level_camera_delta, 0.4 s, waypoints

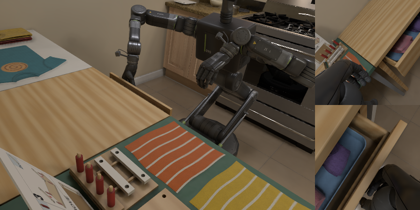R -86 664 1184, 36 68 -65, -56 71 43, 9, tips 15 34 124, 21 58 125, 4 59 125, -13 60 121, -28 62 109. L 245 456 916, 0 100 0, 91 0 42, 37, tips 15 -21 124, 21 -73 125, 4 -72 125, -12 -73 122, -27 -75 109. Base. Camera 739, 5 54 84, 100 -9 0

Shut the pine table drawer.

R452499453499500501503t500500500i501505502m500500500r500500500l500501500 L500500500500500500500t500500500i501500500m500500500r500501500l500500500 B500500500
